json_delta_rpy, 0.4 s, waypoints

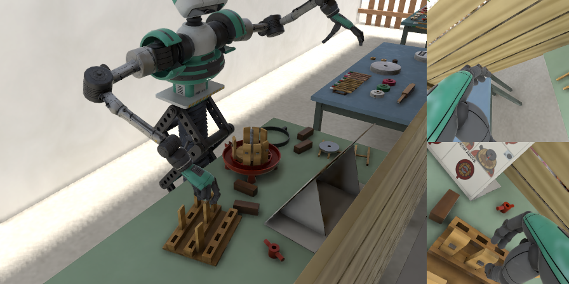R 426 -451 893, 3 1 -100, 96 26 3, 31, tips 15 24 124, 23 70 126, 7 69 125, -10 40 66, -22 39 59. L 485 457 1193, -1 0 -100, -94 -34 1, 96, tips 15 32 111, 21 -125 111, 4 -125 113, -12 -126 108, -30 -122 88. Base. Camera 1065 -1177 1695, -54 66 -52, 78 62 -3

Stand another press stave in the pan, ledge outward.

{"right": {"position": {"x": -0.3, "y": 0.4, "z": -22.2}, "rotation": {"roll": 0.2, "pitch": -0.3, "yaw": -0.5}, "thumb": {"thumb_x": 0.1, "thumb_y": 0.1, "thumb_z": 0.0}, "index": {"index_x": -0.8, "index_y": 0.6, "index_z": -0.1}, "middle": {"middle_x": 0.0, "middle_y": -0.2, "middle_z": -0.6}, "ring": {"ring_x": -0.1, "ring_y": 0.1, "ring_z": -0.8}, "little": {"little_x": 0.0, "little_y": 0.2, "little_z": 0.5}}, "left": {"position": {"x": -0.4, "y": 0.5, "z": -0.1}, "rotation": {"roll": -0.2, "pitch": 0.2, "yaw": -0.4}, "thumb": {"thumb_x": 0.2, "thumb_y": -0.8, "thumb_z": 0.0}, "index": {"index_x": -0.1, "index_y": 0.2, "index_z": 0.5}, "middle": {"middle_x": 0.1, "middle_y": 0.2, "middle_z": -0.7}, "ring": {"ring_x": -0.1, "ring_y": -0.6, "ring_z": 0.1}, "little": {"little_x": 0.2, "little_y": 0.5, "little_z": -0.3}}, "base": {"forward": 0.6, "left": 0.4, "turn_left": 0.0}}
